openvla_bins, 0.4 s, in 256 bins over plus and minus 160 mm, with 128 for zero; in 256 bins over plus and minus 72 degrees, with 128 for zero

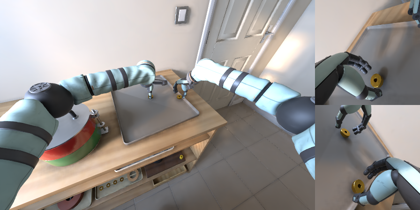R 124 -62 602, 2 72 69, -59 -55 59, 46, tips 13 10 105, 20 68 105, 5 69 105. L -41 -63 609, 2 72 69, 11 68 -72, 46, tips 13 -10 105, 20 -68 105, 5 -69 105. Base. Head 4 29. Camera 411, -2 -72 -69

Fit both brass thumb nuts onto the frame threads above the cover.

128 132 132 128 128 128 114 127 132 128 128 124 128 128 124 128 128 132 131 128 128 128 114 128 124 128 128 132 128 128 132 128 128 128 128 128 128
